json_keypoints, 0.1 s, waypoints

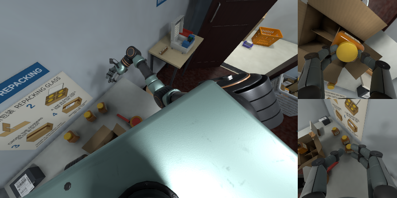R 594 -37 359, 12 82 -57, 97 -21 -10, 16, tips 0 -17 145, 12 16 147, -12 16 147. L 195 244 190, 0 1 -100, -76 65 1, 43, tips 0 30 145, 12 -30 146, -12 -29 146. Base. Camera 105 -33 902, 37 -24 -90, -54 -84 0
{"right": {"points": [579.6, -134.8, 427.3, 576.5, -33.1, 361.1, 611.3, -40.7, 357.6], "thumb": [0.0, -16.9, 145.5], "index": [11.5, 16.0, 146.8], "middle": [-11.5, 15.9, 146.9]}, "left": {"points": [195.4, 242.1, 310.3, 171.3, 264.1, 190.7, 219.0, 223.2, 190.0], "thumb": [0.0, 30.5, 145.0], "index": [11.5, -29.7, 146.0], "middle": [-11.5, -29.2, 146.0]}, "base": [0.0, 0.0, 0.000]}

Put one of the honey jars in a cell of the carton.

{"right": {"points": [579.4, -134.7, 427.6, 576.3, -33.0, 361.4, 611.1, -40.6, 357.9], "thumb": [0.0, -17.0, 145.5], "index": [11.5, 16.1, 146.8], "middle": [-11.5, 16.0, 146.9]}, "left": {"points": [195.2, 242.1, 240.3, 176.8, 259.3, 120.6, 213.5, 227.9, 120.1], "thumb": [0.0, 6.8, 137.0], "index": [11.5, -10.9, 140.9], "middle": [-11.5, -11.3, 141.0]}, "base": [-0.4, 0.3, 0.000]}
